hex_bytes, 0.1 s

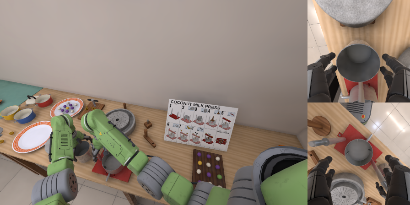R -233 667 328, -1 100 0, -90 -1 -43, 126, tips 18 -72 147, 18 72 146, -18 73 147, -18 -72 147. L -435 762 388, 0 100 0, 39 0 92, 114, tips 18 65 146, 18 -65 147, -18 -65 147, -18 65 147. Base. Camera 849, 0 69 72, 100 0 0

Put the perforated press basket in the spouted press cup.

800800800800800800000800800800800800800800800800800800800803806818800800800192800800800800800800800800800800800800800800800
